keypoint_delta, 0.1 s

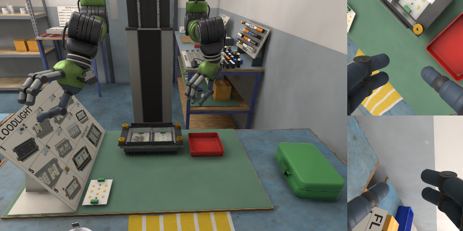R -302 236 437, -38 31 -87, -13 -95 -28, 36, tips 0 -27 145, 12 26 146, -12 26 146. L 86 348 716, -36 89 -28, 71 46 54, 36, tips 0 27 146, 12 -26 146, -12 -26 146. Base. Camera 1347, 1 50 87, 100 -1 0

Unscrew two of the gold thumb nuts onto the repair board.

R532512535477539547457539532t500500500i500500500m500500500 L478526471525507532491519576t500500500i500500500m500500500 B500500500
